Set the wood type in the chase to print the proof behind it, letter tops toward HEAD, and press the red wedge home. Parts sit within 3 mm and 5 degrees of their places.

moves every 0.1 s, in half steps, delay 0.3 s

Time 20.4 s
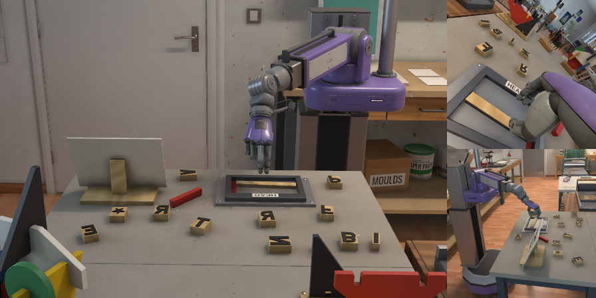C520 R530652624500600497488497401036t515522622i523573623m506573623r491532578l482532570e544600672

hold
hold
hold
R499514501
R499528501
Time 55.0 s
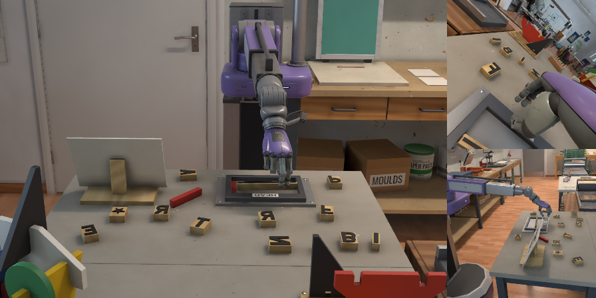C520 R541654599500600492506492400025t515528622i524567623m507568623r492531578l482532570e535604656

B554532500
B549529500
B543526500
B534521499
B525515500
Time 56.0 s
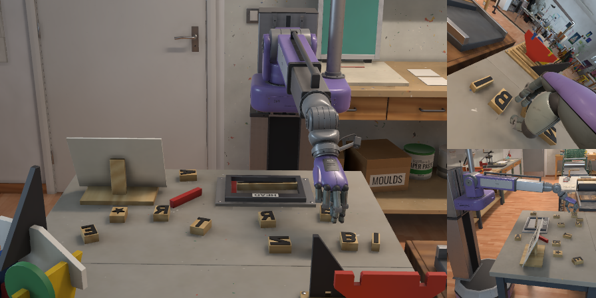C520 R565654550500600492505492400025t515528622i524567623m507568623r492531578l482532570e559603608

R472492507500510500500t500499500i500501500m500501500
R440484515500522500500t500495500i500505500m500504500
R402480526501534499500t500492500i500508500m500508500
R379484529501542499500t500490500i500510500m500510500
R362486533503548500500t500492500i500508500
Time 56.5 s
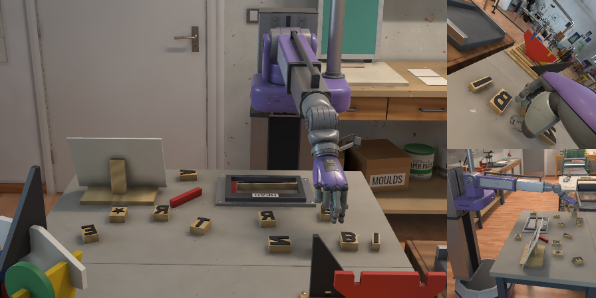C520 R563654551500600492504492400025t515528622i524567623m507568623r492531578l482532570e558603608

R360488533501550501500
R358492534501550501500
R355492534501552501500
R355494534503552500500
R354494533503552500500
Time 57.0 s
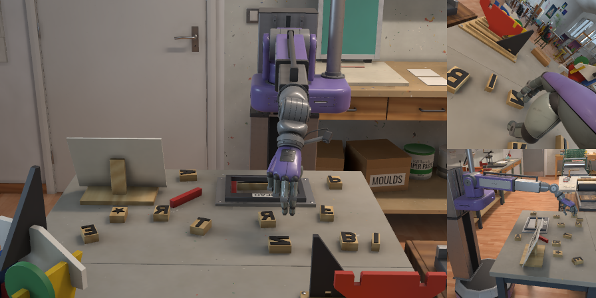C520 R535651557499600494470493405048t515516622i524579623m507579623r492531578l482532570e543600613

R355498534501552501500
R355498534501552501500
R357500533501550501500
R354500533503552500500
R354502533501552499500
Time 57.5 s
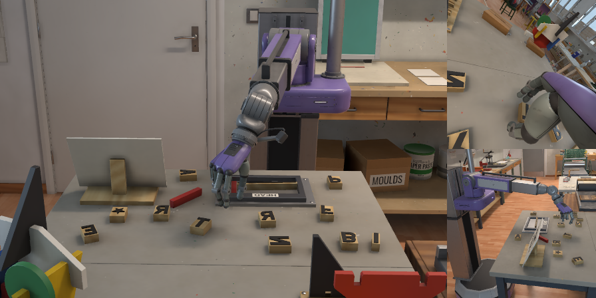C520 R500650565497600496433495426049t515516622i524579623m507579623r492531578l482532570e524599615

R353504534501552499500
R355506534500552500500
R358506534501550501500
R368508532501548501500
R383510528501542499500
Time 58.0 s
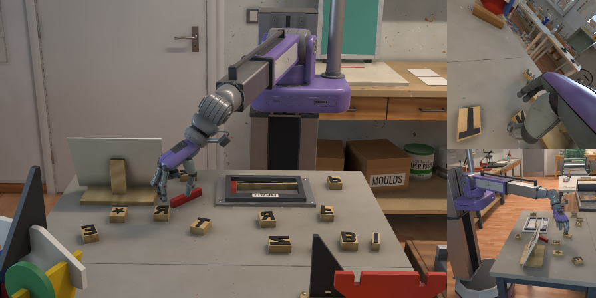C520 R466651573498600498408497460049t515516622i524579623m507579623r492531578l482532570e500599611

R409512521500532500500
R435512516500522500500
R466508510501514501500
R487502505501506501500
hold
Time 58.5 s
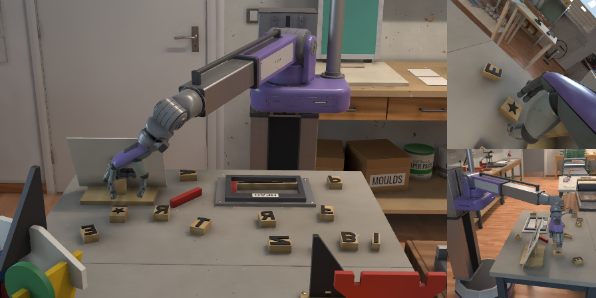C520 R436653579498600500400498496049t515516622i524580623m507579623r492531578l482532570e477601606

hold
R501514499
R501532496499498501500
R501544499
R501544501
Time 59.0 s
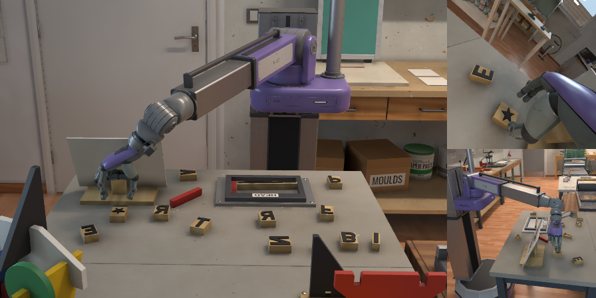C520 R432655580498600500400498502049t515516622i524580623m507579623r492531578l482532570e473603605

R501534501
R501524501
hold
R500502503
hold
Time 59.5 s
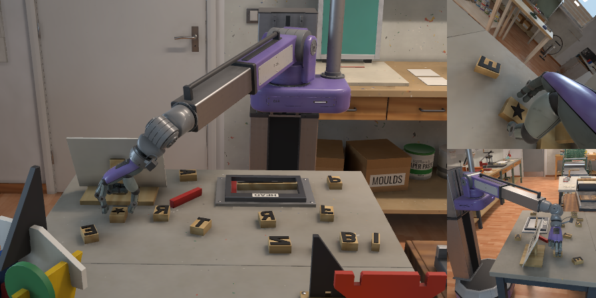C520 R432665580497600500400497501049t515516622i524580623m507579623r492531578l482532570e474612605

hold
Rt500505500i500496500m500497500
Rt500507500i500493500m500493500
Ri500490500m500490500
Rt500504500i500496500m500495500
Rt500499500i500496500
Rt501505499i499499500m499498500r500500499
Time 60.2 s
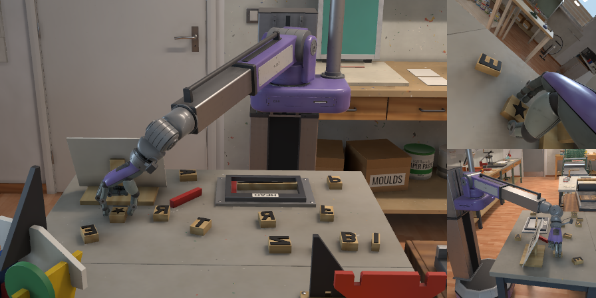C520 R432665580497600500400497501042t515520622i524576623m507576623r492531578l482532570e474612605

Rt501514496i499495499m499494498r500499496l501500497
Rt502522493i499491498m499490496l502499496
R501482501t502522493i499489498m500489496r500499496
R501454501t502522493i499488498m500488496r500499496l502499496
R514424500r500499496l501499496
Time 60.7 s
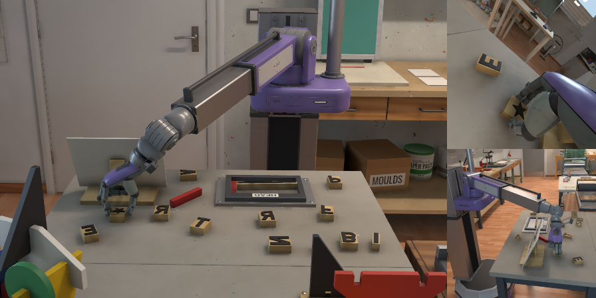C520 R432665580497600500400497501034t515522622i524571623m506571623r492531577l482532570e474612605

R537404496r500499496l501499496
R569398491r500499496l501499496
R599410491r500499496l501500497
R619428493r500499496
R630442499501502499500r500499496l500501498
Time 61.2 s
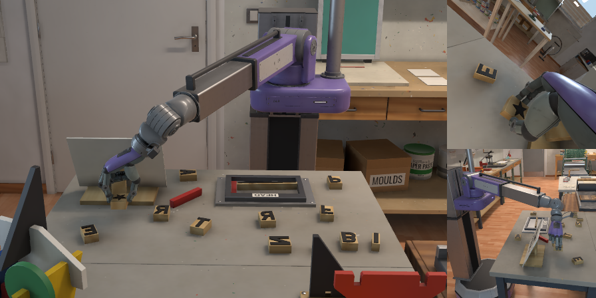C520 R434653579497600500400497501033t515523622i524571623m506571622r492530572l483530563e476602605

R635454509
R636466521r500500496l500501499
R638476534
R636484545
R631496557
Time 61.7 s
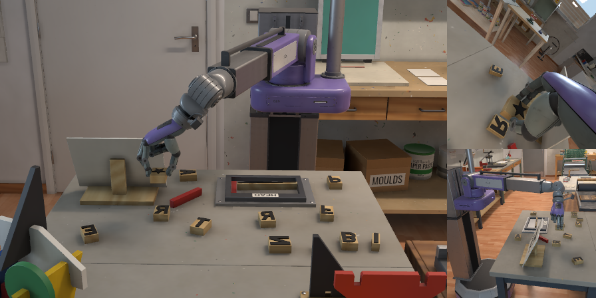C520 R465636579497600500400497502033t515523622i524571623m506571622r492528566l483530558e506586606

R625504568500502500500
R620514580
R612520588
R603530594
R595540597
